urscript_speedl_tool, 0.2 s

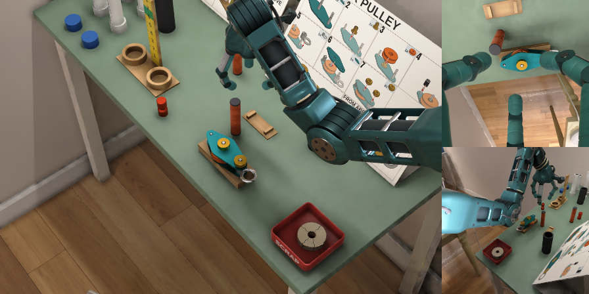R 24 1098 1009, 0 100 0, -1 0 -100, 60, tips 0 -38 152, 33 19 152, -33 19 152. Base. Camera 1316, -2 80 60, 100 3 0

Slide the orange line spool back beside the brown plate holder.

halt
